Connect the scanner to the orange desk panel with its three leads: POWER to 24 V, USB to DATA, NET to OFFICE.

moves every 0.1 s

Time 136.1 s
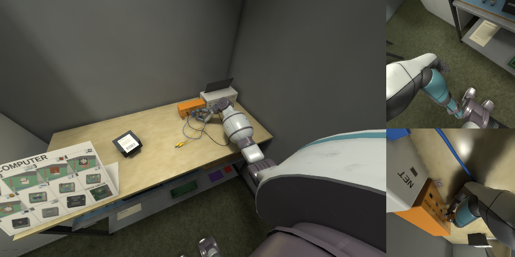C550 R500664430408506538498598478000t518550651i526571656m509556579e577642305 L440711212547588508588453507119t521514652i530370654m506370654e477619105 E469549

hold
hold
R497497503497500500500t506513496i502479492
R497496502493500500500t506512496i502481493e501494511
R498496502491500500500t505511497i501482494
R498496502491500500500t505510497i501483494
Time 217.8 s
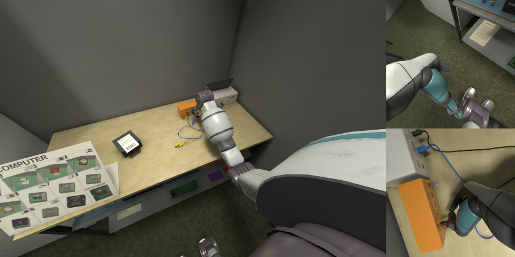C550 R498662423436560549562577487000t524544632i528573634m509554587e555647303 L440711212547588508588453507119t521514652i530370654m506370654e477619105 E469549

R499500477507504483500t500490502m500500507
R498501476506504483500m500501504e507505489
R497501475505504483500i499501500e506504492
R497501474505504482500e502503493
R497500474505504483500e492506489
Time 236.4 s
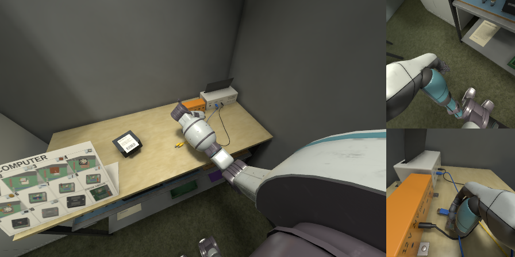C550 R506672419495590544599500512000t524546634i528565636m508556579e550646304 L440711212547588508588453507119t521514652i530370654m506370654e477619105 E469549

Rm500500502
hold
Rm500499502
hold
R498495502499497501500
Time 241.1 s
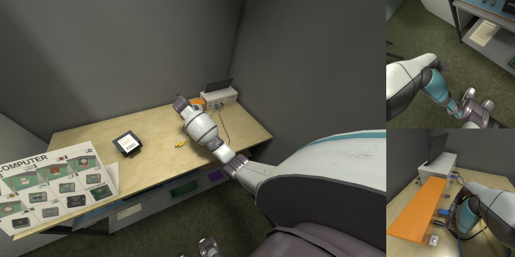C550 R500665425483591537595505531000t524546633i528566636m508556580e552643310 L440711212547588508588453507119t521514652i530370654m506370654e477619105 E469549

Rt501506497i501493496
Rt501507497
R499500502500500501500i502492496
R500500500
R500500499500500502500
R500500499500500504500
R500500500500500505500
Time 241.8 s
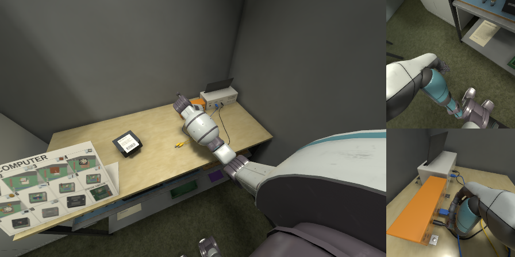C550 R500665424480591537595508531000t524546634i529566636m509556579e552644309 L440711212547588508588453507119t521514652i530370654m506370654e477619105 E469549

R500500501
R499500502
R498500502
R498500503
hold
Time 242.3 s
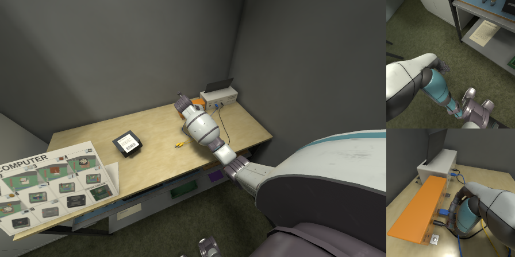C550 R500665425478590537594510531000t524546634i529566636m509556579e552644308 L440711212547588508588453507119t521514652i530370654m506370654e477619105 E469549

hold
hold
R499500500
R500500499501500500500
R500500499502500499500
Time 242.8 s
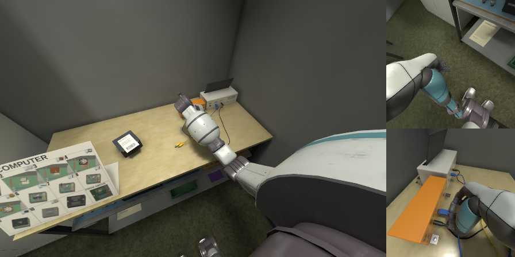C550 R500665424478590538594510531000t524546634i529566636m509556579e552644308 L440711212547588508588453507119t521514652i530370654m506370654e477619105 E469549

R499500499502500499500
R498500501502500499500
hold
R499500503
hold
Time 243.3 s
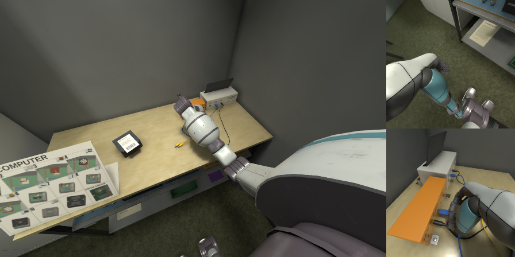C550 R500665425479589540595508531000t524546634i529566636m509556579e552645308 L440711212547588508588453507119t521514652i530370654m506370654e477619105 E469549

R498500503
R498500503
hold
hold
R499500502497500507500t501508496i501491495e502500501
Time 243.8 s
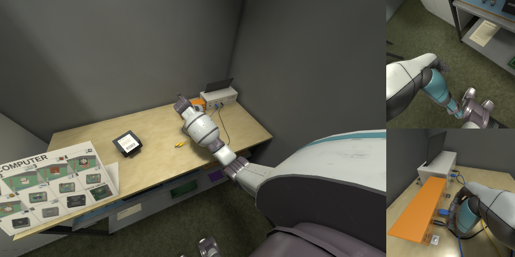C550 R500665425479589540595509531000t524546634i529566636m509556579e552645308 L440711212547588508588453507119t521514652i530370654m506370654e477619105 E469549

R500500502494500513500
R501500502495499513500
R500500502497499507500
R498500502501500497500
R498499501505500488500
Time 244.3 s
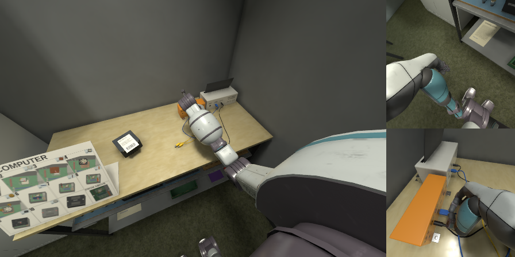C550 R500665425470588536593519531000t524546634i528566636m509556579e552645307 L440711212547588508588453507119t521514652i530370654m506370654e477619105 E469549

R497499501507500482500
R498500502507500482500
R498499502505500487500
R499500502
R499501502498500505500
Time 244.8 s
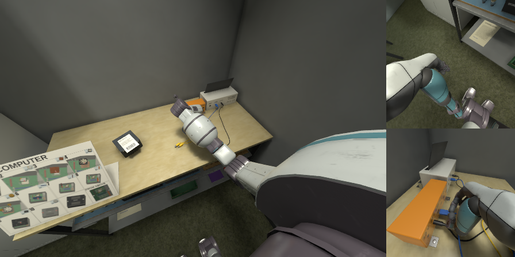C550 R500664425488590543595498532000t524546634i528566636m509556579e553644309 L440711212547588508588453507119t521514652i530370654m506370654e477619105 E469549

R500502503495500513500e501501498
R500501503495500514500
R500500503496500511500
R498500502497500507500
hold
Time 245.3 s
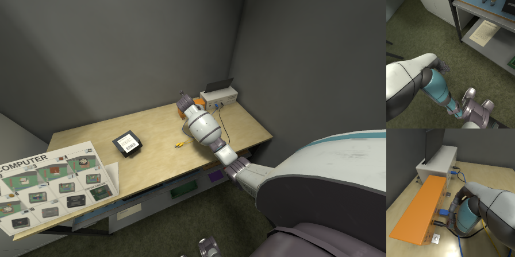C550 R500665425472589537594517531000t524546634i528566636m509556579e553645307 L440711212547588508588453507119t521514652i530370654m506370654e477619105 E469549

hold
hold
R498501503501500496500t501511495i501489494
R498501503503500493500i502489493
R498501502503500491500t502511494
R498500503503499493500
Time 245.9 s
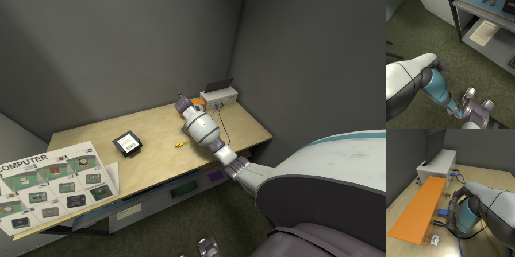C550 R501665425479589539595509530000t524547634i534565636m509556579e553645308 L440711212547588508588453507119t521514652i530370654m506370654e477619105 E469549

R496499504500499500500
R500503502497500506500t501508496i495494496
R501501500495500511500t502508497
R501500500496500511500i497493496
R501499500i501493496
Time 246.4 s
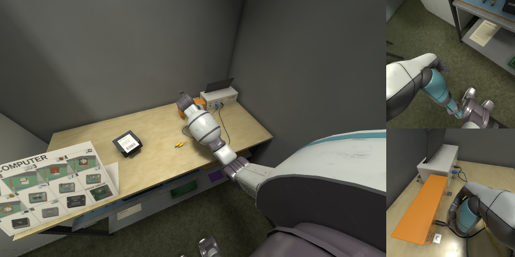C550 R500665426472589536594517531000t522550632i528563634m509556579e552645307 L440711212547588508588453507119t521514652i530370654m506370654e478619105 E469549

R500500500500500501500
R499500500501500495500t503506498i501495497m500501498e504497504
R499499501503500493500t502501499i499500499m500501497
Rt502498500i499502500m501500500
R500500500501500498500m500499504
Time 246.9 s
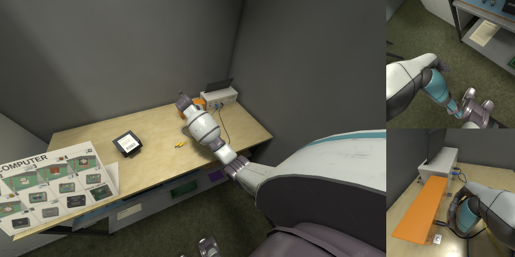C550 R499665426474589538594514531000t523549632i529564635m509557577e553644308 L440711212547588508588453507119t521514652i530370654m506370654e477619105 E469549

Rt501499500m500498506
Rm500499505
Rt501502499i500498499m500499504
R503500493500501501500t501501499i500500499m500500503
R509500481501502503500t500496500i499507500m500500505
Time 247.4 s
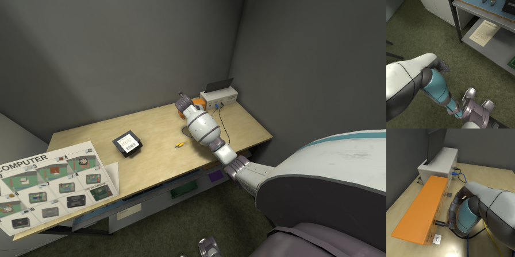C550 R500665426475589538594514531000t523548632i529565635m509555584e553645308 L440711212547588508588453507119t521514652i530370654m506370654e477619105 E469549

R514500470503503505500t500489502i498514501m500500507
R515499466504504507500t500487501i497515501m500500507
R515499466503505508500t500491501e516514466
R514499468503505507500e516512468
R511500475502504505500i500501500
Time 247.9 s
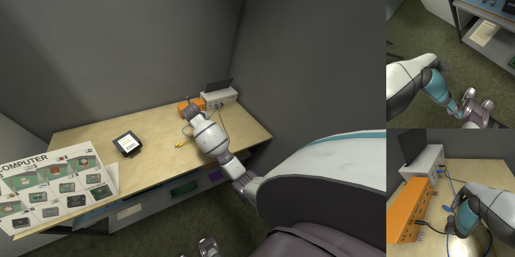C550 R507664410468583545594523525012t524536633i526581635m509554592e561652292 L440711212547588508588453507119t521514652i530370654m506370654e477619105 E469549

R506501486t501500500
hold
R500500501
hold
hold
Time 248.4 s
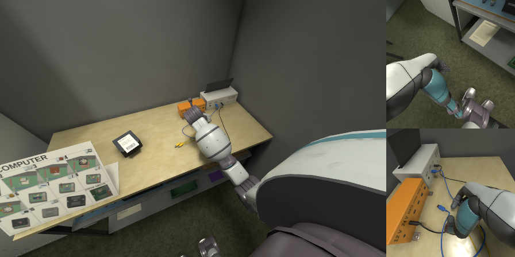C550 R508664406467582546594525524012t524536633i526581635m509555593e562653288 L440711212547588508588453507119t521514652i530370654m506370654e477619105 E469549

hold
R500504504499505496500t500503500i500496500
R500507508497510493500t500501500i500498500
R500509510496513491500t500504498i500496498m500500498
R500509510497514490500t499501500i500498500m500500501
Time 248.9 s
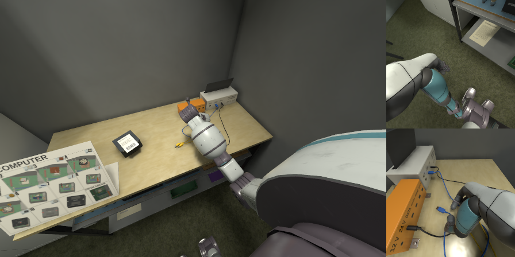C550 R509666409478586546597518513009t525538633i526578635m509555592e556652293 L440711212547588508588453507119t521514652i530370654m506370654e477619105 E469549

R501509509497514490500t500499500i500498500m500500501
R501509509497513490500t500503499i500496499m500500498
R501510510497513491500t500501500i500500501m499500500e478490521
R500513510497512491500t500502499i500498499
R500514508498508494500t500500501i500502501m500500502
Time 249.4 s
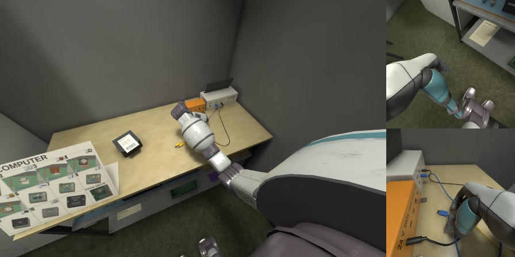C550 R511672414503590544599502489005t524540632i526576635m508554592e544648302 L440711212547588508588453507119t521514652i530370654m506370654e477619105 E469549

R500514504
R501508502
hold
hold
R500501500
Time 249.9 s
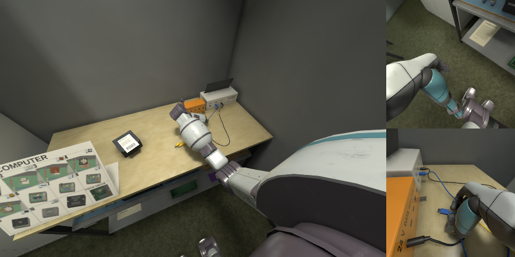C550 R511675415506590543599500487006t524540633i527577635m509554593e542647303 L440711212547588508588453507119t521514652i530370654m506370654e477619105 E469549

hold
Rt500503501i500496500
Rt499505501i500495500
Ri500495500
Ri501495500
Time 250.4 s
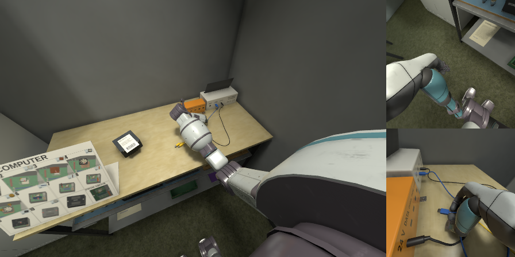C550 R511675415506590543599500487000t525544633i527572635m509554593e542647303 L440711212547588508588453507119t521514652i530370654m506370654e477619105 E469549

Rt500503500i501495500
Rt500503500i501495500
Rt500499500i501495500
Ri500495499
Rt499500500i500499500
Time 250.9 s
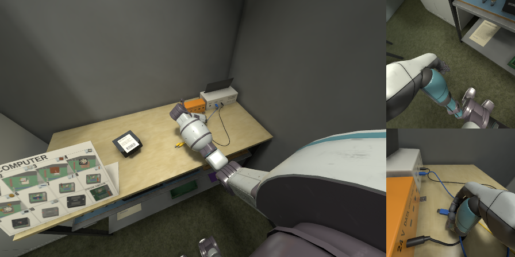C550 R511675415506590543599500487000t525546633i528567636m509554593e542647303 L440711212547588508588453507119t521514652i530370654m506370654e477619105 E469549

Rt500503499i500498498m500500499
Rt500505499i501497498m500500496
hold
Rm500500496
Rm500500496
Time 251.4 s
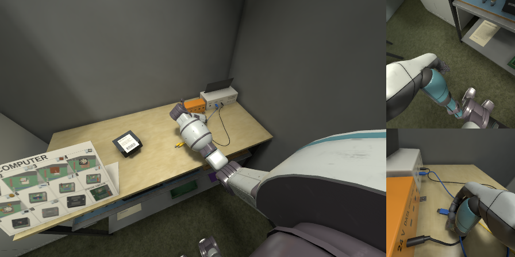C550 R511675415506590543599500487000t525546633i528566636m509555589e542647303 L440711212547588508588453507119t521514652i530370654m506370654e477619105 E469549

R500500500t500505498i501495497m500500496
R500497500t500506498m500500496
R500493501t500505498m500500496
R501488501t500503498i500497498m500500496
R501488500t500503499
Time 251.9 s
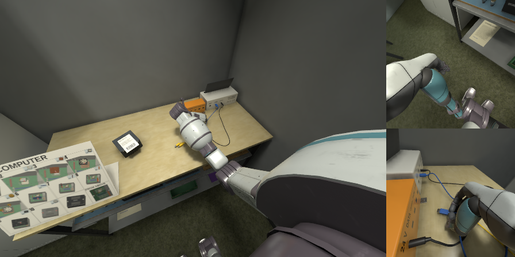C550 R511673415506590543599500487000t525546633i528566636m509555583e542647303 L440711212547588508588453507119t521514652i530370654m506370654e477619105 E469549

Ri500497499m500500499
Rm500500501
Rm500500502
hold
R499499501500499500500
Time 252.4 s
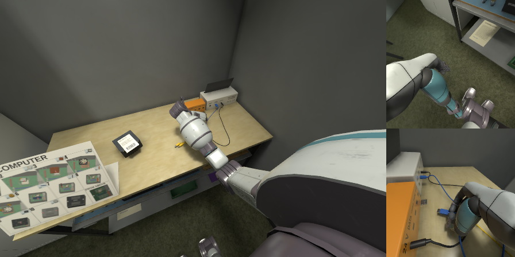C550 R511671415506590543599500487000t524546634i528566636m509555583e542647304 L440711212547588508588453507119t521514652i530370654m506370654e477619105 E469549

R496497503500494500500
R493494506500488500500
R491492507499485500500e517499503
R491491508499484500500
R490491508500483500500
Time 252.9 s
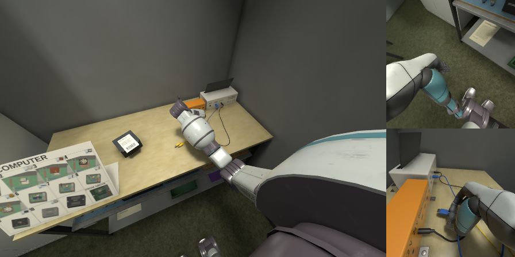C550 R507668418497590543600499508000t524546634i528566636m509555583e547646305 L440711212547588508588453507119t521514652i530370654m506370654e477619105 E469549

R491493508500483501500t500504498i501496498
R490492509500484501500m500500499
R490493510500486500500t500505497i501495497m500501498
R490496510500491500500t500504498m500501497
R493499509i500496498
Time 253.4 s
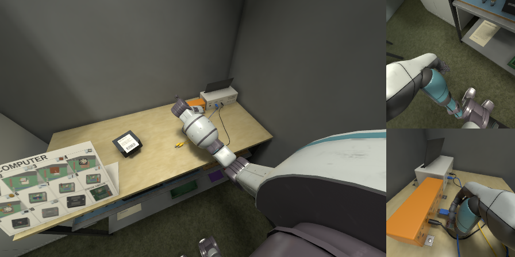C550 R501665422488591540595500530000t524546634i528566636m509556581e553645307 L440711212547588508588453507119t521514652i530370654m506370654e477619105 E469549

R496500506500499501500t500503498i500497498m500499500
Rm500499502
hold
Rt500503499m500500502
hold
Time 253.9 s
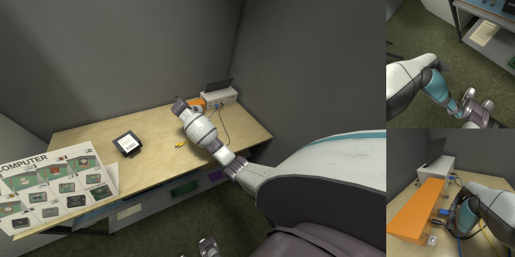C550 R501665423487590540595500530000t524546633i528566636m509555583e552645308 L440711212547588508588453507119t521514652i530370654m506370654e477619105 E469549

R500499500
R500499501499500502500
hold
R499499502499500502500
R498500502
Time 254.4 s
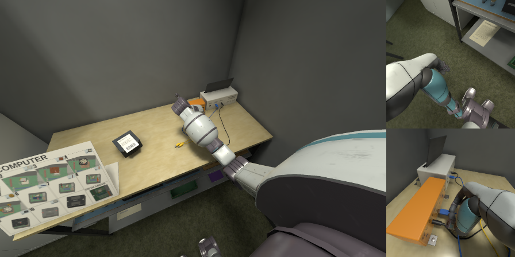C550 R500664424485591539595503530000t524546634i528566636m509555583e551644308 L440711212547588508588453507119t521514652i530370654m506370654e477619105 E469549

R498500503
R499501502
R499500502e502498504
R499500502t501504498e502498503
Ri501496498
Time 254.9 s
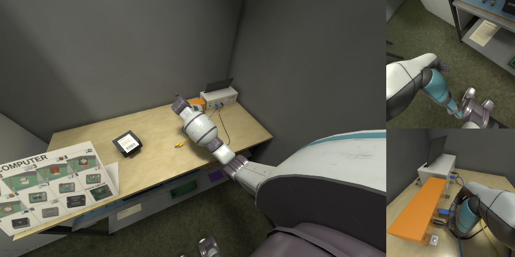C550 R500665424485591539595503530000t524546633i528566636m509555583e551644309 L440711212547588508588453507119t521514652i530370654m506370654e477619105 E469549

Rt501505498m500500498
Ri501495498m500501497
Rt501506497i501494497
Rm500501498
Rm500500498
hold
Rt501506497
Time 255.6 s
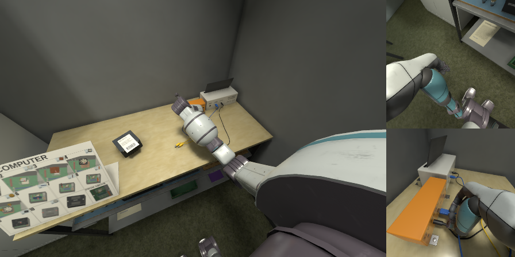C550 R500665424485591539595503530000t524546633i528566636m509556579e551644309 L440711212547588508588453507119t521514652i530370654m506370654e477619105 E469549

hold
hold
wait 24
R500500501
R501500500
R501500499
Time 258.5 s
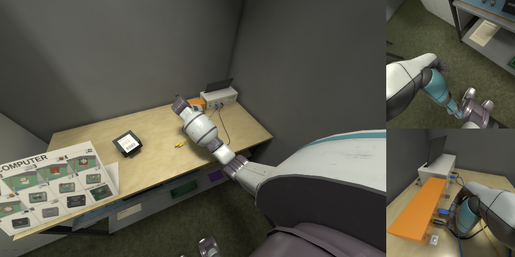C550 R500665424484591539595503530000t524546633i528566636m509556579e552644309 L440711212547588508588453507119t521514652i530370654m506370654e477619105 E469549

R501501499
Rt501504498i501496498
R500501499t501503499i501497499m500500502
Rm500499503
Ri500497498m500499504
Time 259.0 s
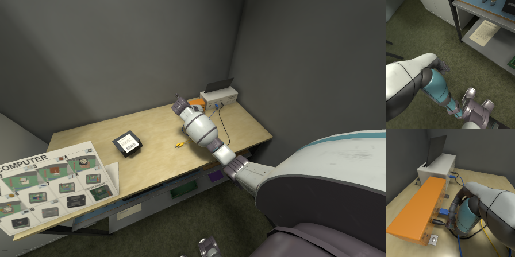C550 R500665424485591539595503530000t524546634i528566636m509555580e552644308 L440711212547588508588453507119t521514652i530370654m506370654e477619105 E469549

hold
hold
hold
hold
hold
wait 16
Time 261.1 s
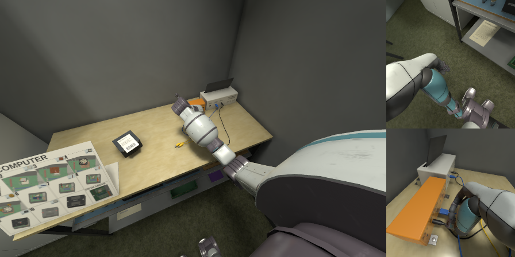C550 R500665424485591539595503530000t524546634i528566636m509555583e552644308 L440711212547588508588453507119t521514652i530370654m506370654e477619105 E469549

hold
hold
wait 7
R500501500499500502500
R500501500499500503500
hold
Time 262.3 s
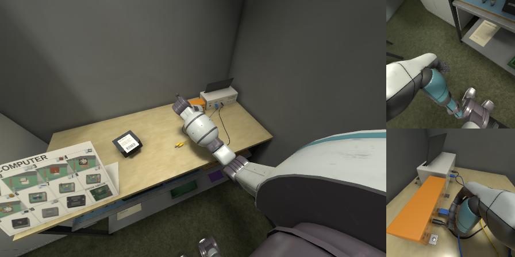C550 R500665424483591538595505530000t524546634i528566636m509555583e552644308 L440711212547588508588453507119t521514652i530370654m506370654e477619105 E469549

R500500500500500501500
R500499501
R500500502
hold
R499500502
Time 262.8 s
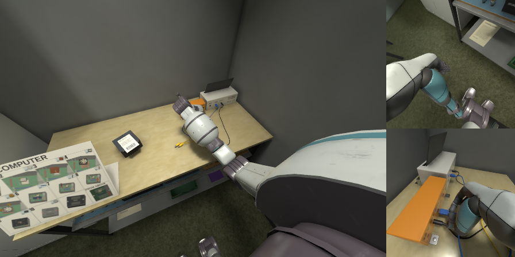C550 R500665424482591538595506530000t524546634i528566636m509555583e552644308 L440711212547588508588453507119t521514652i530370654m506370654e477619105 E469549

hold
R499500502i501496498m500500501
Rt501504498m500501500
Rt501505498i501495498m500501499
Ri501494497m500501497
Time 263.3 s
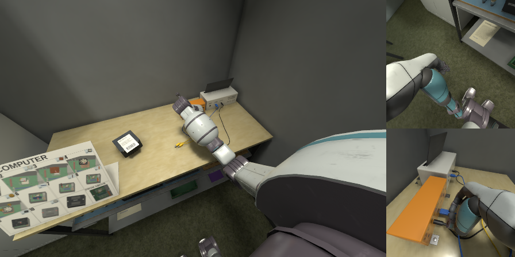C550 R500665425482590539595506530000t524546634i528566636m509555583e551644309 L440711212547588508588453507119t521514652i530370654m506370654e477619105 E469549

Rt501506497m500500497
Rm500500497
hold
R500500501
R501500500
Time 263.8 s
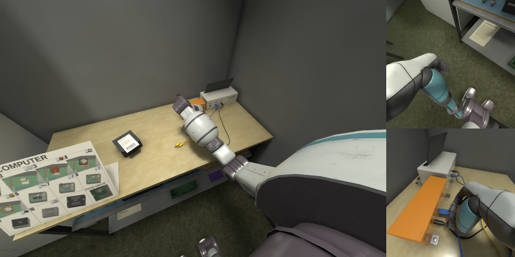C550 R500665425482590539595506530000t524546634i528566636m509556579e551644309 L440711212547588508588453507119t521514652i530370654m506370654e477619105 E469549

hold
R501501501499500501500
R500501501498500504500t501505498i501495498
R500501501498500505500i501495497
R499501500499500502500t501506497i501494497
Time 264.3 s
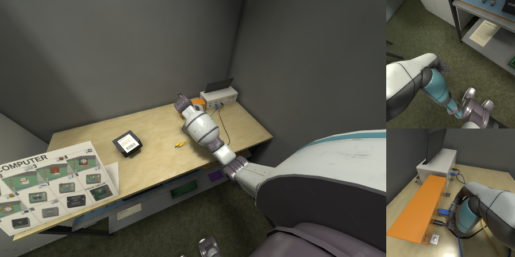C550 R500665425478590537595511530000t524546634i528566636m509555579e551645308 L440711212547588508588453507119t521514652i530370654m506370654e477619105 E469549

R498500500501500497500t501507497
R497499500503500493500t501506497
R498499501503500493500t501505497i501495497
R499499501502500494500t501506497i501494497
R500499501501500498500
